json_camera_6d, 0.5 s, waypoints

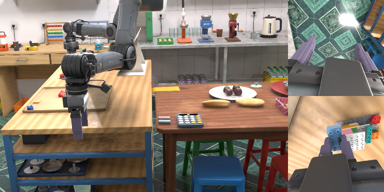R -454 -226 2415, 3 95 31, -73 -19 65, 25. L -202 105 1219, 3 95 31, 1 -32 95, 94. Base. Camera 1527, -3 -95 -31
{"right": {"position": [-0.454, -0.226, 2.415], "rotation": [-0.680, 0.247, -0.691, -0.733, -0.192, 0.653], "gripper": 0.025}, "left": {"position": [-0.202, 0.105, 1.219], "rotation": [-0.999, 0.026, 0.020, 0.011, -0.315, 0.949], "gripper": 0.094}, "base": [0.000, 0.000, 0.000]}

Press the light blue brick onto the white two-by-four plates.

{"right": {"position": [-0.449, -0.239, 2.470], "rotation": [-0.677, 0.252, -0.691, -0.736, -0.195, 0.649], "gripper": 0.000}, "left": {"position": [-0.202, 0.106, 1.219], "rotation": [-0.999, 0.026, 0.020, 0.011, -0.314, 0.949], "gripper": 0.094}, "base": [0.000, 0.000, 0.000]}
